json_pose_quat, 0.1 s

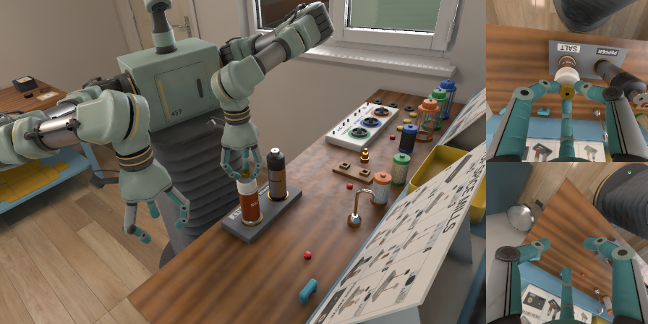R 516 -260 235, 0 0 -100, -43 90 0, 60, tips 0 -38 146, 33 19 146, -33 19 146. L 431 -6 193, 0 0 -100, -77 64 0, 28, tips 0 22 147, 19 -11 147, -19 -11 146. Base. Camera 1023 -326 680, -73 39 -56, 54 84 -11
{"right": {"position": [0.516, -0.260, 0.235], "rotation": [0.001, -0.222, 0.975, -0.001], "gripper": 0.060, "thumb": [0.000, -0.038, 0.146], "index": [0.033, 0.019, 0.146], "middle": [-0.033, 0.019, 0.146]}, "left": {"position": [0.431, -0.006, 0.193], "rotation": [0.001, -0.425, 0.905, 0.000], "gripper": 0.028, "thumb": [0.000, 0.022, 0.147], "index": [0.019, -0.011, 0.147], "middle": [-0.019, -0.011, 0.146]}, "base": [0.000, 0.000, 0.000]}

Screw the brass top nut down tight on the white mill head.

{"right": {"gripper": 0.061}, "left": {"position": [0.431, -0.006, 0.192], "rotation": [0.001, -0.438, 0.899, 0.000], "gripper": 0.030, "thumb": [0.000, 0.023, 0.147], "index": [0.019, -0.012, 0.146]}}
